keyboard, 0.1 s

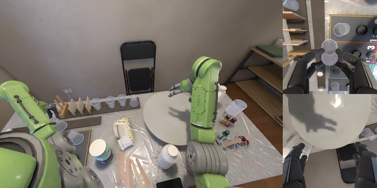R 243 473 413, 3 94 34, -99 -2 14, 126, tips 18 -74 147, 18 74 147, -18 74 147, -18 -74 147. L -521 577 299, 0 100 0, 16 0 -99, 26, tips 18 21 146, 18 -21 146, -18 -23 146, -18 21 146. Base. Camera 777, 0 75 66, 100 0 0

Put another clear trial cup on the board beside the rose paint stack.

L> a15 f9 s14 x15
